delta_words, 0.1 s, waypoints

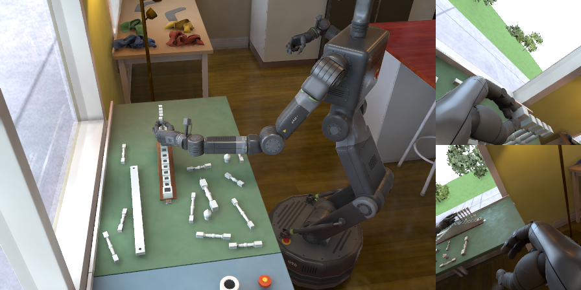R 398 816 1927, -30 50 -81, -94 0 35, 24, tips 15 27 124, 24 66 125, 6 66 125, -10 40 66, -22 39 59. L -246 933 1418, -29 6 96, 96 -5 29, 7, tips 20 -35 124, 26 -59 126, 10 -56 124, -10 -43 56, -22 -42 51. Base. Camera 1893, 0 59 80, 100 0 0

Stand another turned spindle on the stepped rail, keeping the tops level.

R left 1 tipaway 0 open 1t501499500i500500500m500500500r500500500l500500499 L right 1 down 3 away 1 tipaway 0 close 7t497463480i493524489m495516491r500500500l500500500 B500500500
